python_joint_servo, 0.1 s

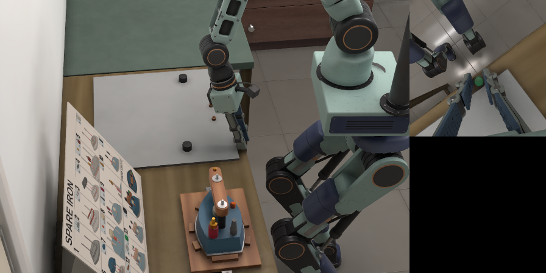R joints -1 30 12 130 3 35 -155, 302 99 806, -28 8 -96, 26 96 0, 23. Torso joints 320. Base. Camera 420 1418 1988, -1 -75 -66, -100 1 1
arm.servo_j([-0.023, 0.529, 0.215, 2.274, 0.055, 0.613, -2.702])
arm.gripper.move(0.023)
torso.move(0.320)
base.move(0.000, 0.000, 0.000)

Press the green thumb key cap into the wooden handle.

arm.servo_j([-0.023, 0.530, 0.215, 2.273, 0.055, 0.614, -2.702])
arm.gripper.move(0.007)
